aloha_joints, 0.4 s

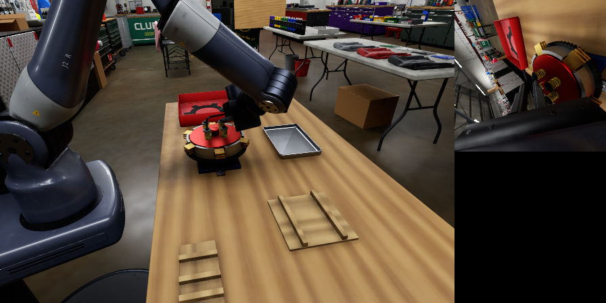R joints 22 43 86 52 89 -42, 485 19 964, -6 87 -50, -2 -50 -87, 14. Torso joints 467. Base. Camera 199 -563 1228, 38 77 -51, 89 -46 -4
[0.380, 0.750, 1.493, 0.899, 1.555, -0.735, 0.13, 0.467, 0.000, 0.000, 0.000]

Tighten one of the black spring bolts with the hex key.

[0.373, 0.722, 1.471, 0.849, 1.551, -0.661, 0.14, 0.467, 0.000, 0.000, 0.000]
